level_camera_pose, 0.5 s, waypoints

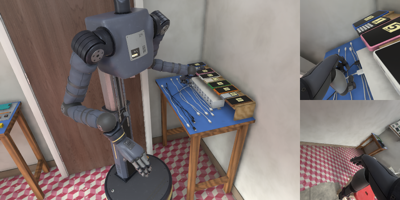R -89 661 548, 0 100 0, 88 0 -48, 96, tips 15 -12 123, 21 106 124, 4 106 125, -13 107 122, -28 104 102. L 265 792 1426, 17 98 12, 39 5 -92, 10, tips 18 -30 107, 18 -66 108, 7 -43 74, -10 -40 64, -22 -39 58. Base. Camera 830, -3 54 84, 100 5 0
R478665387500600500588500452096t500500500i500500500m500500500r500500500l500500500 L566698606517598512539505408010t500500500i500500500m500500500r500500500l500500500 B500500500

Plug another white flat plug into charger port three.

L565693612512599511568500427008i500502500r500500502
